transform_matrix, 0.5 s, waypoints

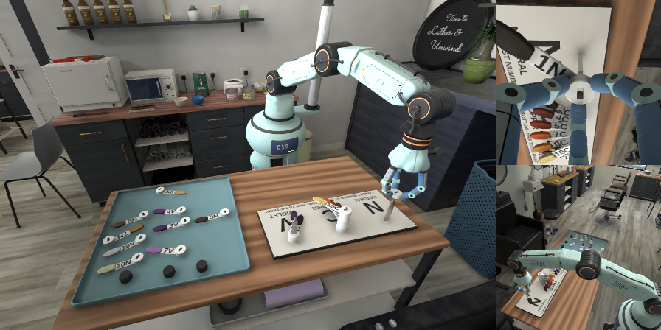R 666 123 127, 0 0 -100, 88 -48 0, 24, tips 0 -18 146, 19 11 146, -17 10 146. Base. Camera 1100 -395 567, -83 16 -53, 21 98 -3
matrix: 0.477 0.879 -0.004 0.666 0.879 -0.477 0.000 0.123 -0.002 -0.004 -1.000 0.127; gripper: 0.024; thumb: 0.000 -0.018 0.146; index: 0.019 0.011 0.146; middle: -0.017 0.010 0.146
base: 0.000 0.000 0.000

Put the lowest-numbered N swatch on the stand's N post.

matrix: 0.477 0.879 -0.003 0.666 0.879 -0.477 0.001 0.123 -0.001 -0.003 -1.000 0.085; gripper: 0.009; thumb: 0.000 0.003 0.134; index: -0.010 -0.004 0.127; middle: 0.011 -0.007 0.127
